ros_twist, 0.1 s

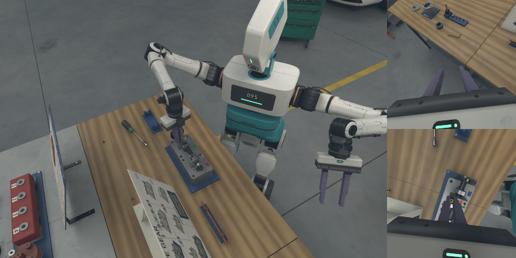R 414 -252 134, 0 0 -100, -91 41 0, 9. L 485 399 192, 54 19 -82, 21 -97 -10, 50. Base. Camera 1046 186 1025, -59 -33 -73, -44 90 -5

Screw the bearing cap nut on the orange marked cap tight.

right_twist: {linear: {x: 0.000, y: 0.000, z: 0.000}, angular: {x: 0.00, y: 0.00, z: 0.00}}
right_gripper: {position: 0.024}
left_twist: {linear: {x: 0.000, y: 0.000, z: 0.000}, angular: {x: 0.00, y: 0.00, z: 0.00}}
left_gripper: {position: 0.050}
cmd_vel: {linear: {x: 0.000, y: 0.000}, angular: {z: 0.00}}
